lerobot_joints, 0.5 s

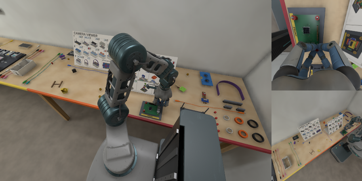R joints 64 69 12 125 0 43 1, -79 -374 68, 0 1 -100, -70 -71 0, 7, tips 0 -12 157, 13 0 156, 0 14 156, -13 0 156. Torso joints 553. Base. Head -74 50. Camera -39 89 720, 17 -61 -77, -96 -27 0
{"j1.pos": 63.9, "j2.pos": 69.4, "j3.pos": 11.7, "j4.pos": 125.2, "j5.pos": 0.2, "j6.pos": 43.3, "j7.pos": 1.1, "grip.pos": 4, "thumb_x.pos": 0.0, "thumb_y.pos": -11.9, "thumb_z.pos": 156.6, "index_x.pos": 13.1, "index_y.pos": 0.0, "index_z.pos": 156.4, "middle_x.pos": 0.0, "middle_y.pos": 14.0, "middle_z.pos": 156.3, "ring_x.pos": -13.0, "ring_y.pos": 0.0, "ring_z.pos": 156.4, "t1.pos": 553.0, "forward.pos": 0.0, "left.pos": 0.0, "turn_left.pos": 0.0, "pan.pos": -74.4, "tilt.pos": 50.3}

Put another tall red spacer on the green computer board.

{"j1.pos": 63.8, "j2.pos": 69.4, "j3.pos": 13.4, "j4.pos": 125.8, "j5.pos": 0.2, "j6.pos": 41.1, "j7.pos": 1.1, "grip.pos": 0, "thumb_x.pos": 0.0, "thumb_y.pos": -7.9, "thumb_z.pos": 154.7, "index_x.pos": 6.0, "index_y.pos": 0.0, "index_z.pos": 152.4, "middle_x.pos": 0.0, "middle_y.pos": 6.1, "middle_z.pos": 152.5, "ring_x.pos": -5.0, "ring_y.pos": -1.0, "ring_z.pos": 152.4, "t1.pos": 553.0, "forward.pos": 0.0, "left.pos": 0.0, "turn_left.pos": 0.0, "pan.pos": -74.4, "tilt.pos": 50.3}
